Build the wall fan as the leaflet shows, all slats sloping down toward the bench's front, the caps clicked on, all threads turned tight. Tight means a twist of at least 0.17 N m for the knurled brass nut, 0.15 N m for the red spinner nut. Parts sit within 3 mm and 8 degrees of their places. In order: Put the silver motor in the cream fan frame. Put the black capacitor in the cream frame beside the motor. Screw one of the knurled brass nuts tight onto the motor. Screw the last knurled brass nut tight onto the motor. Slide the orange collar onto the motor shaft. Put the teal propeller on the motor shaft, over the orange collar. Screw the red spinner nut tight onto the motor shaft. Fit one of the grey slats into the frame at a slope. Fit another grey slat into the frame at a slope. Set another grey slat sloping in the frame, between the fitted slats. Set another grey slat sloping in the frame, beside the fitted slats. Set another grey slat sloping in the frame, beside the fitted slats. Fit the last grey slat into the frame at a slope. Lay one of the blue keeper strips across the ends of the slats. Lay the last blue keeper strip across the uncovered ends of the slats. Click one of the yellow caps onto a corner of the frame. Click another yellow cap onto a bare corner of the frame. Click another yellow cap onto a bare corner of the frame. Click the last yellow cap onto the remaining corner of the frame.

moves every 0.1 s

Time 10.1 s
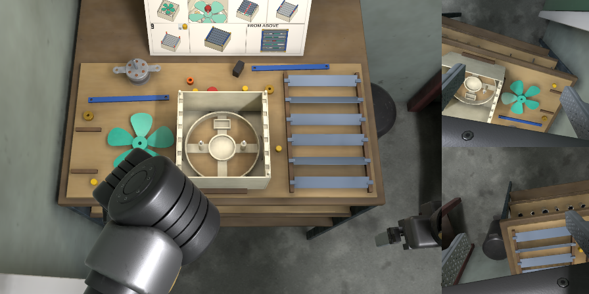C572 R587693271500600500400500493110e635587243 L478670276500600500400500493110e461595215

hold
L503505500500504500500
L508512501500510500500
L515524503500519500500
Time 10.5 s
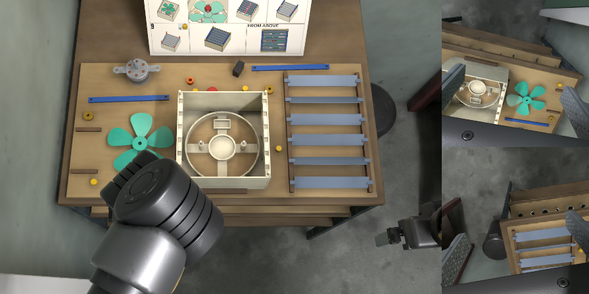C572 R587693271500600500400500493110e635587243 L480673276500600500400500502110e461596216

L521534505500527500500
L526541506500533500500
L528544506500536500500e501521523
L528544505500536500500e501525525
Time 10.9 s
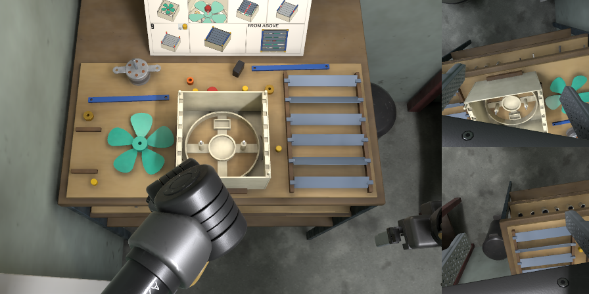C572 R587693271500600500400500493110e635587243 L490690278499600500412500547110e462603224

L527544505500535499500e502529527
L527543505500535499500e505528526
L526542505500534500500e506530526
L521534504501528500500
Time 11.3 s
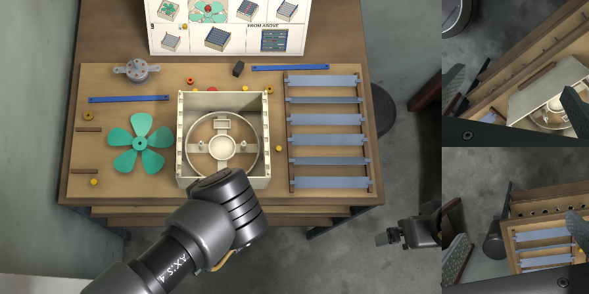C572 R587693271500600500400500493110e635587243 L500706280500600499440500580110e464614235

L516524503501520500500
L509513502500511499500
L504506500500505500500
L500501499500501500500
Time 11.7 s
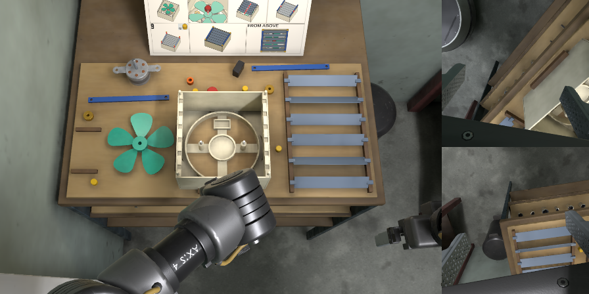C572 R587693271500600500400500493110e635587243 L504713281500600500457500591110e466619240

hold
hold
B501500500
B507500503
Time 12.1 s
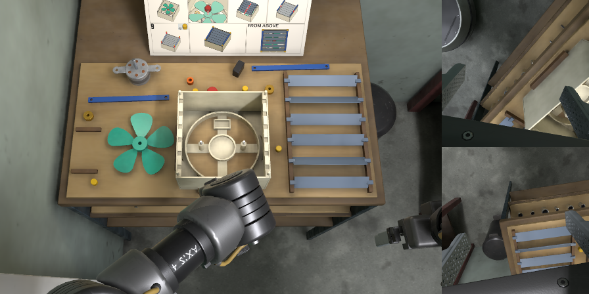C572 R587693271500600500400500493110e635587243 L504713281500600500457500590110e466619240

B518500507
B531500511
B542501515
B552501519
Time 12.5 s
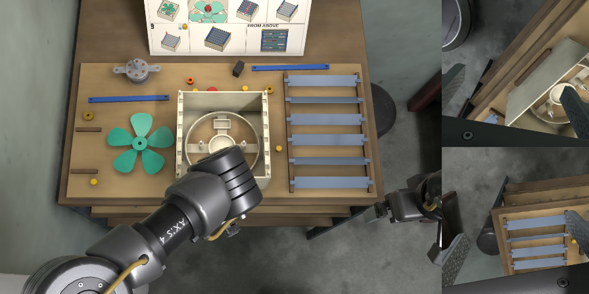C572 R581692285500600500401500489110e631587256 L498712292500600500454500589110e462619248

B559501521
B564501522
B566502525
B565501524
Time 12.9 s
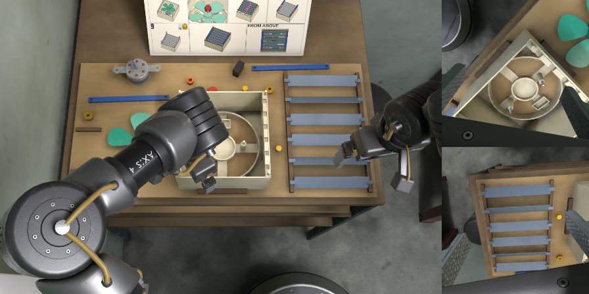C572 R569693312500600500402500482110e622587285 L486713313500600500448500585110e454619265

B563501522
B557501520
B548501519
B539501513
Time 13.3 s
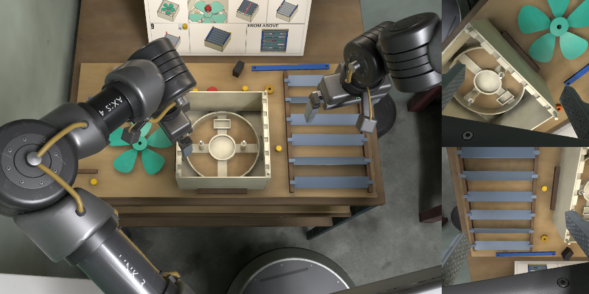C572 R558693334500600499403500477110e611587311 L475713331500600499443501582110e445619281

B528500509
B515500505
hold
hold
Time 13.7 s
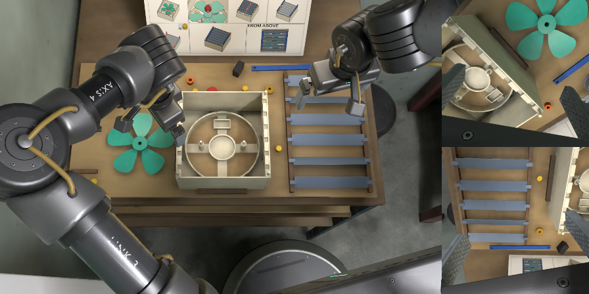C572 R555693340500600500403500475110e608587319 L472713335500600499442500581110e442619286

hold
hold
hold
L500501502
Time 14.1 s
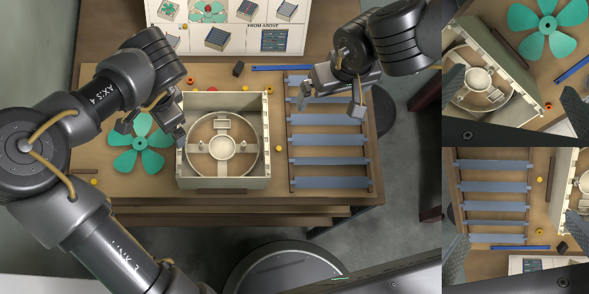C572 R555693339500600500403500475110e608587319 L472713334500600500442500581110e442619286

hold
hold
hold
hold
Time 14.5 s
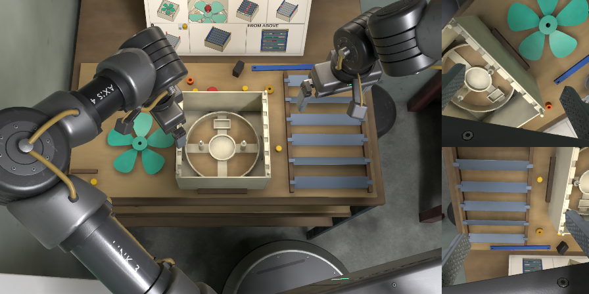C572 R555693338500600500403500475110e608587319 L473713334500600500442500581110e442619286

hold
hold
R500499500e502502497 L500499500e501502498
Re503505495 Le501504497
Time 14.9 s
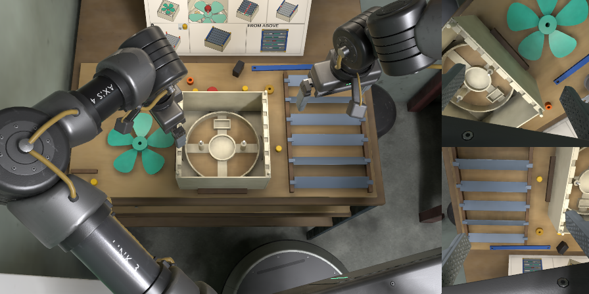C572 R555693339500600500403500475110e608588319 L472713334500600500442500581110e442619286

Re505507493 Le502506495
Re505509491 Le502506495
Re505510490 Le503508494
Re505511490 Le503509494
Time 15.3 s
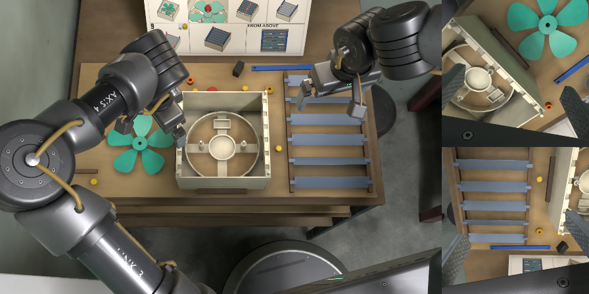C572 R555693339500600500403500475110e610591316 L472713334500600500442500581110e443622284

Re505512490 Le503509494
Re505512490 Le504509494
Re504512490 Le504509495
Re503511491 Le503508496
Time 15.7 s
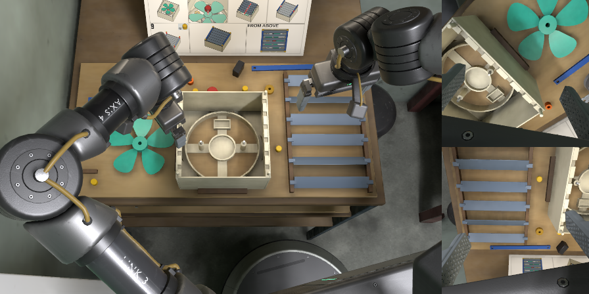C572 R555692339500600500403500475110e612596312 L472712334500600500442500581110e444625282

Re502510493 Le503507496
R500501500e502508495 L500501500e503505497
Re501505497 L500501500e502504499
hold
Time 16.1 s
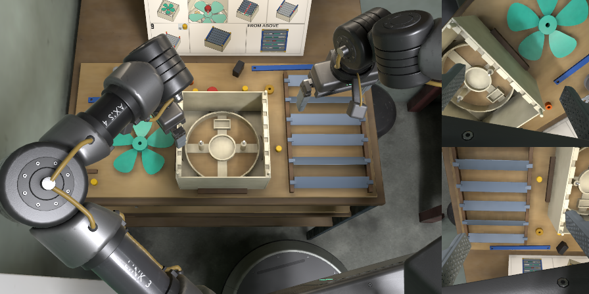C572 R555693339500600500403500475110e613599309 L472713334500600500442500581110e445628280

hold
hold
R503493498 L496505508501505501468
R507488495 L492509517502512503500
R518494486 L487515528503520505500
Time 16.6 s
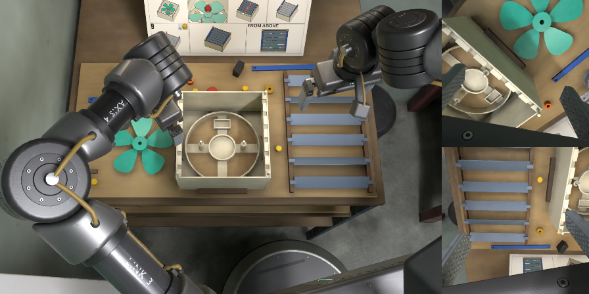C572 R556690338500600500403500475110e614598308 L471714337498600501448498585106e446629282

R530506478 L483519537504527508500
R536513474e537499505 L481522543504530509500e515517526
R538516473e538503509 L480523545503531510500e515521527
R536516473e538507513 L479524546502532511500e514526527
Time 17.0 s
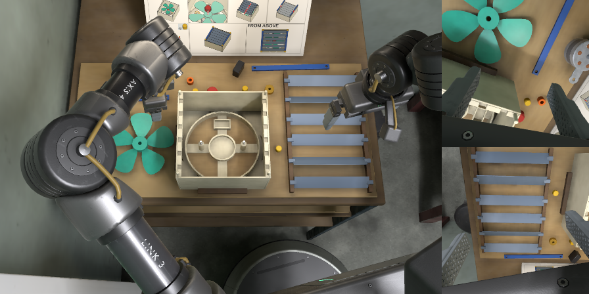C572 R570694328500600500403500475110e628597309 L463723354489599508486491599078e452635292

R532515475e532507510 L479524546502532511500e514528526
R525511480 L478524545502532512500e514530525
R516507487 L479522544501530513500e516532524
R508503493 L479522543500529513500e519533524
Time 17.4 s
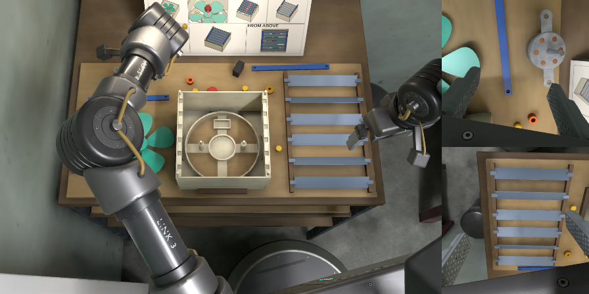C572 R581699320500600500403500475110e639599311 L454732372478596516532492594078e458647303

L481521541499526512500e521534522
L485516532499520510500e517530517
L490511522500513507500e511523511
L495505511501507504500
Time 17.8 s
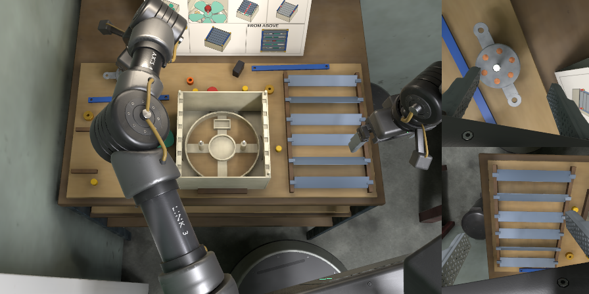C572 R581699320500600500403500475110e639599311 L448739385471593521558500581078e466659311

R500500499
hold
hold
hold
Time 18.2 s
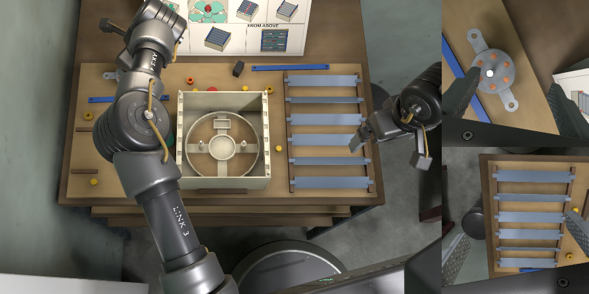C572 R581699319500600500403500475110e639599311 L448739386470593523560500580078e466660311

L496500497500494500500
L492500494499488500500
L490500492499483500500
L489500491500482500500
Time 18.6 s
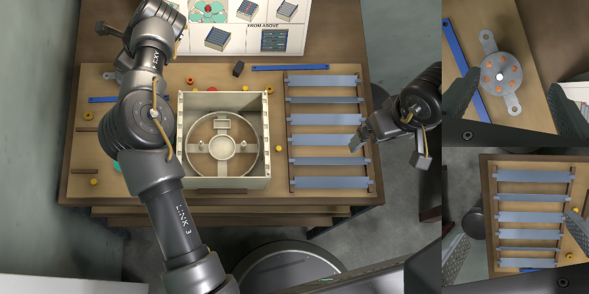C572 R581699319500600500403500475110e639599311 L445739384467593518548500588078e468661312

L490501492500483500500
L491500493500486500500
L495500496500492501500
hold
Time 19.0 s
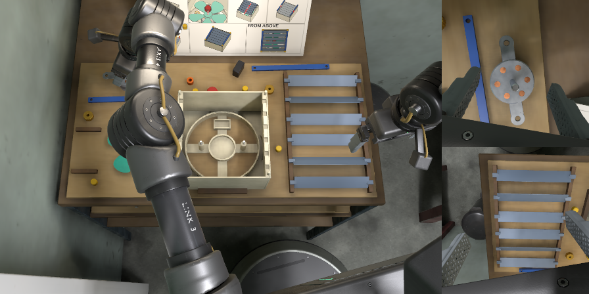C572 R581699320500600500403500475110e639599311 L442740381464593511530500595078e471664314

hold
hold
L500508500
L500516500
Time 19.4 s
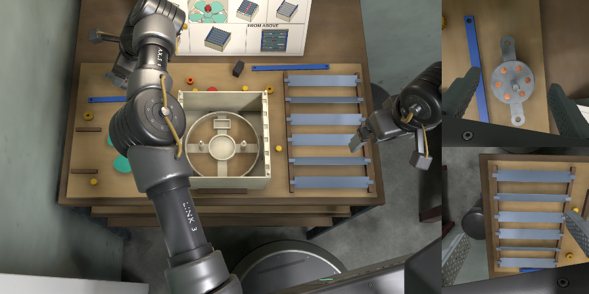C572 R581699319500600500403500475110e639599311 L442740381464593511530500595078e471665314

L500521500
L499521500
L500520500
L500516500
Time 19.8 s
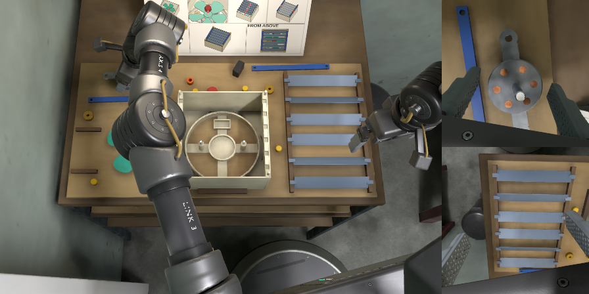C572 R581699319500600500403500475110e639599311 L441749381464593511530500595078e471670315

L500509500
hold
hold
L501499500500500499460
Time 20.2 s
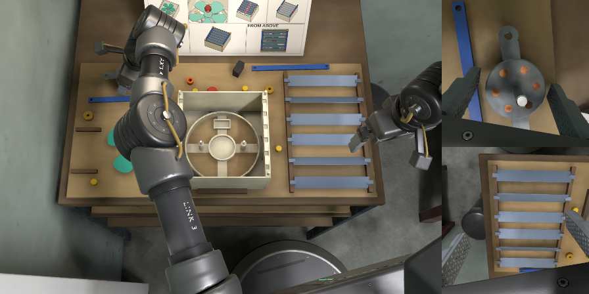C572 R581699319500600500403500475110e639599311 L441752381464593511530500595078e471672315

L500499500500500499460
L500500500500500500460
L500500499500500500460
L501500500500500500460
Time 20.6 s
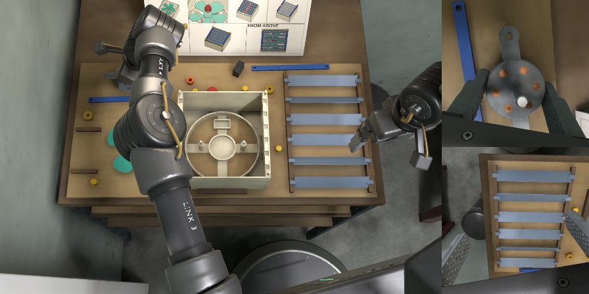C572 R581699319500600500403500475110e639599311 L441751381465593511530500595059e471672315

L500500500500500500490
L500500500500500500490
L500500500500500500490
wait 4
L500490500
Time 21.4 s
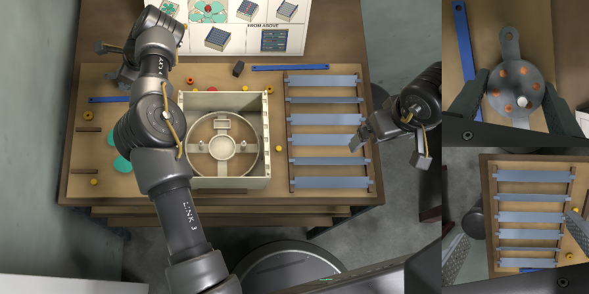C572 R581699319500600500403500475110e639599311 L441751381465593511530500595059e471672315

L501478499
L506462495
L513452489
L520448485e489457486
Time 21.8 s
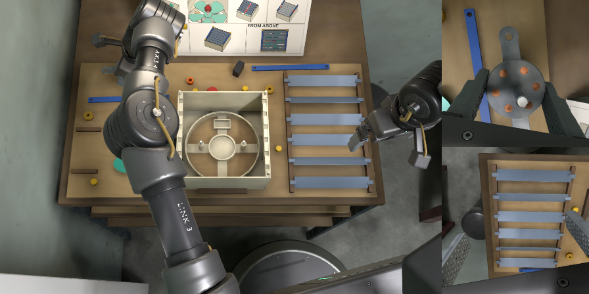C572 R581699320500600500403500475110e639599311 L444740380465593511530500595059e468662313

L524450481e493452484
L529455478e498450483
L532460475500500500500e501451482
L536467471500501500500e503457483
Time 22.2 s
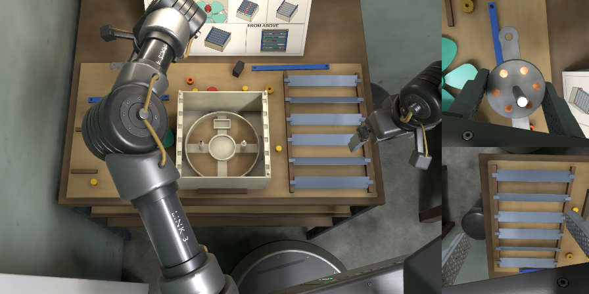C572 R581699320500600500403500475110e639599311 L455722372464593512531500595059e466643306

L540475468e507461483
L542484466e509468486
L544492466e512472489
L544496466499501500500e513478492
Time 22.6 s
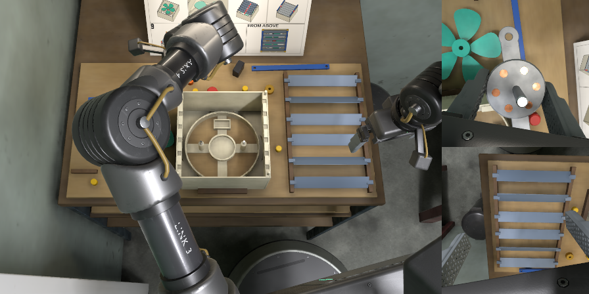C572 R581699319500600500403500475110e639599311 L471715359464593512531499595059e469629300

L545498465e514481494
L545499464e520480494
L545501465e523482496
L543508466500501500500e521491501
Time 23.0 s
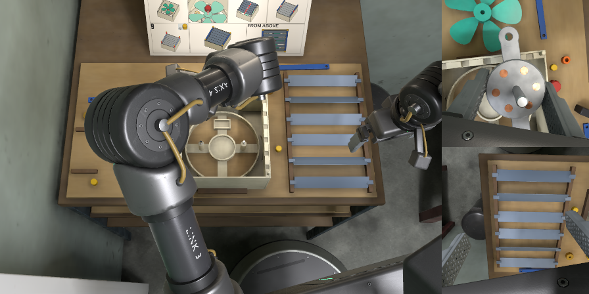C572 R581699320500600500403500475110e639599311 L489715345465593512532500595059e476622298

L540518469e519502508
L530533477e517515516
L520544485e514525522
L510550492499501499500e509533524
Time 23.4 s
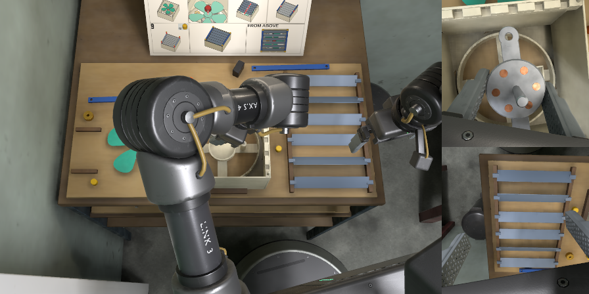C572 R581699319500600500403500475110e639599311 L502727335465593513533500594059e483627303

L504549497e506534522
L501538498
L501525499
L501510499
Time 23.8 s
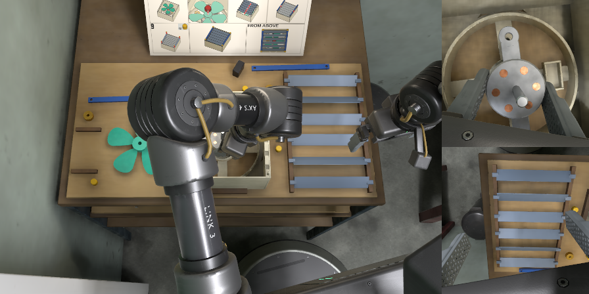C572 R581699320500600500403500475110e639599311 L503744335465593512534500594059e485639311

L501502499
hold
hold
L500501499500500501500
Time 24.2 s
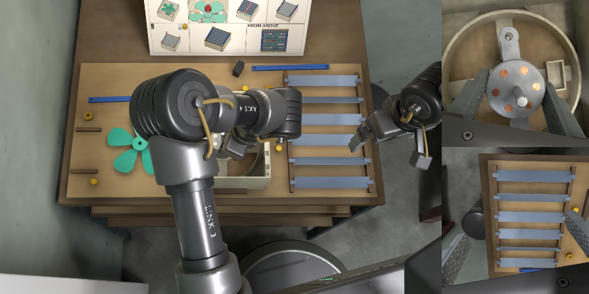C572 R581699320500600500403500475110e639599311 L503745335465593512534500594059e485639311

L500503499
L501504499
L501505500
L500508499
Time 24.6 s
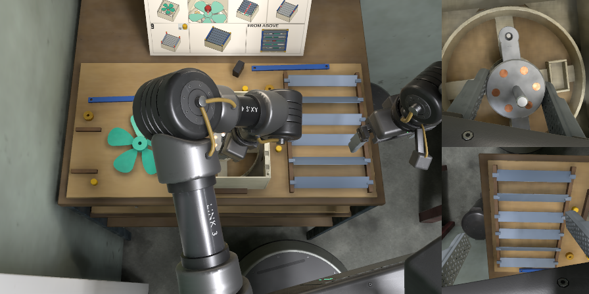C572 R581699320500600500403500475110e639599311 L503748335465593512534500594059e485641312

L500509499
L500506499
hold
hold
L500500500500500500510
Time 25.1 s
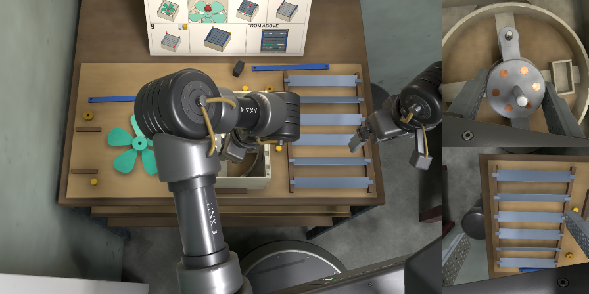C572 R581699320500600500403500475110e639599311 L503750334465593513534500594059e486644313

L500500500500500500508
hold
hold
hold
hold
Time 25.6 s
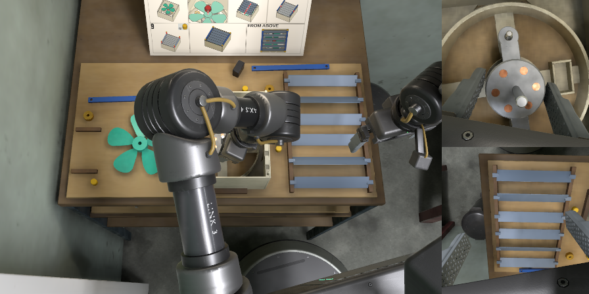C572 R581699320500600500403500475110e639599311 L503750335465593513534500594067e485644313

L500490499
L500477500
L500461500500501499500e495469484
L501452501499502498500e492463479
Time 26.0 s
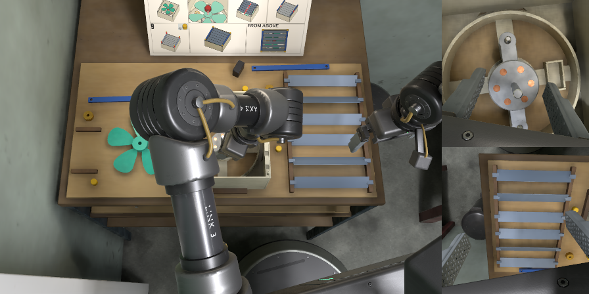C572 R581699320500600500403500475110e639599311 L503742335465593513534500594067e484637310

L503449509499502497500e493464478
L505455521498502497483e498473483
L508471537498502497500
L510487549498502497500
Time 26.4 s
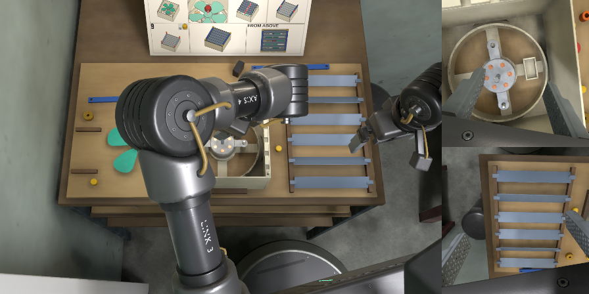C572 R581699319500600500403500475110e639599311 L505724342470595512537500593063e484627303

L511497555498502497500
L511501556499503497500
L511501555500503497500
L511502554500503497500
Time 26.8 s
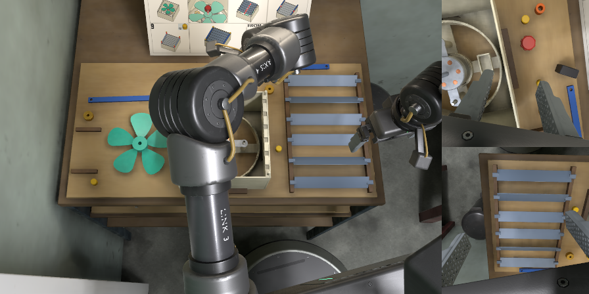C572 R581699320500600500403500475110e639599311 L509724365474596510541501591050e494634310

L511506554500502497500
L510513551499502497500
L509526542499503497500
L507538531500503498500
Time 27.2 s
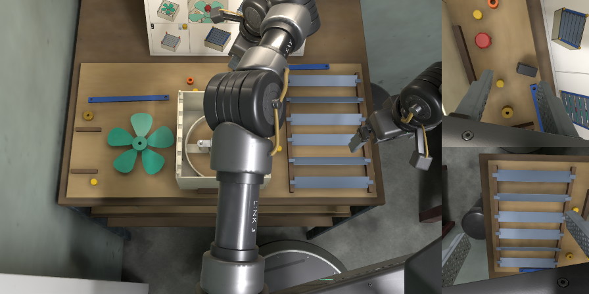C572 R581699320500600500403500475110e639599311 L513728385479597509544501590050e512650317

L504538518501502498500
L501529507501501499500
L499515502
L500507500
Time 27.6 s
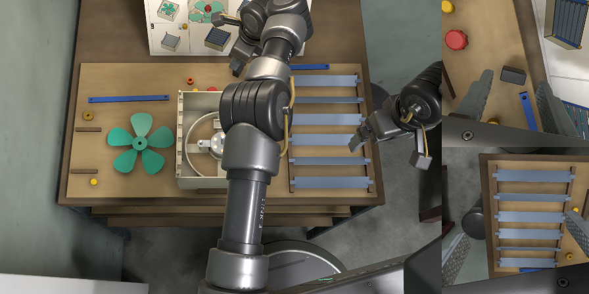C572 R581699319500600500403500475110e639599311 L514740389481598509545500589050e516662319

hold
hold
hold
L500507499500501500500
